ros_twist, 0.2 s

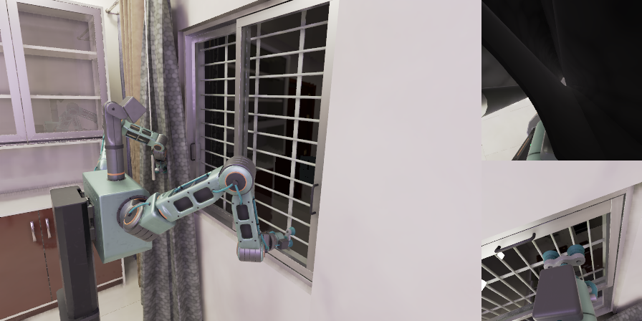R 572 -445 1171, 99 -2 -16, -16 4 -99, 40. L 452 568 1211, 19 55 -81, 84 -52 -15, 40. Camera -185 -1091 1697, 60 77 -23, 79 -61 2

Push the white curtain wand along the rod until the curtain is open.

right_twist: {linear: {x: 0.000, y: 0.000, z: 0.000}, angular: {x: 0.00, y: 0.00, z: 0.00}}
right_gripper: {position: 0.040}
left_twist: {linear: {x: -0.001, y: 0.235, z: -0.005}, angular: {x: 0.05, y: 0.00, z: 0.30}}
left_gripper: {position: 0.040}
